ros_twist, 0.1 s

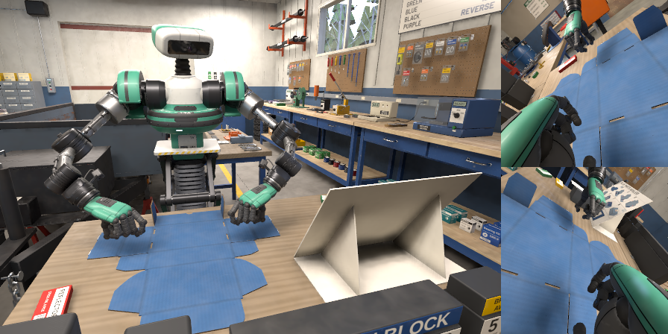R 546 -175 852, 4 16 -99, 30 94 17, 29, tips 16 16 107, 16 77 108, 6 44 74, -10 40 66, -21 39 59. L 547 154 852, 4 -16 -99, -30 94 -17, 29, tips 16 -16 107, 16 -77 108, 6 -43 74, -10 -40 66, -21 -39 59. Base. Camera 1259 -1 1252, -93 22 -29, 23 97 0

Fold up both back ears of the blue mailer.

right_twist: {linear: {x: 0.100, y: -0.013, z: -0.057}, angular: {x: 0.00, y: 0.00, z: 0.00}}
right_gripper: {position: 0.029}
right_thumb: {thumb_x: 0.000, thumb_y: 0.000, thumb_z: 0.000}
right_index: {index_x: 0.000, index_y: 0.000, index_z: 0.000}
right_middle: {middle_x: 0.000, middle_y: 0.000, middle_z: 0.000}
right_ring: {ring_x: 0.000, ring_y: 0.000, ring_z: 0.000}
right_little: {little_x: 0.000, little_y: 0.000, little_z: 0.000}
left_twist: {linear: {x: 0.081, y: 0.020, z: -0.059}, angular: {x: 0.00, y: 0.00, z: 0.00}}
left_gripper: {position: 0.029}
left_thumb: {thumb_x: 0.000, thumb_y: 0.000, thumb_z: 0.000}
left_index: {index_x: 0.000, index_y: 0.000, index_z: 0.000}
left_middle: {middle_x: 0.000, middle_y: 0.000, middle_z: 0.000}
left_ring: {ring_x: 0.000, ring_y: 0.000, ring_z: 0.000}
left_little: {little_x: 0.000, little_y: 0.000, little_z: 0.000}
cmd_vel: {linear: {x: 0.000, y: 0.000}, angular: {z: 0.00}}
